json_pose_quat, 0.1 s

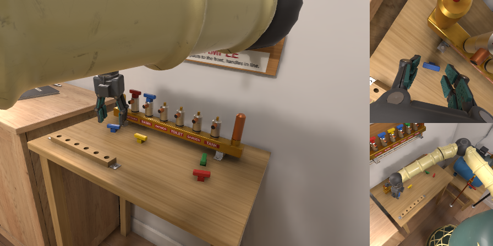R 636 275 818, 10 7 -99, 63 -78 1, 60. Camera 283 -379 1131, 68 61 -40, 70 -71 9
{"arm": {"position": [0.636, 0.275, 0.818], "rotation": [0.018, -0.941, -0.333, -0.058], "gripper": 0.060}}

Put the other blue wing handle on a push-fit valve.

{"arm": {"position": [0.637, 0.275, 0.814]}}
